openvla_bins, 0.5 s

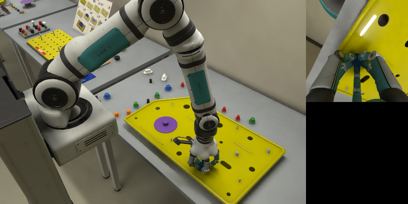R 189 241 1055, 6 77 64, 91 -30 28, 19, tips 0 -17 145, 16 -5 145, 10 14 145, -11 15 145, -17 -5 145. Base. Camera 885, -6 -77 -64

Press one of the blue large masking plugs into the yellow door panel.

126 110 116 128 126 127 38 128 122 130 135 126 131 132 134 131 124 134 131 121 126 131 128 128 128
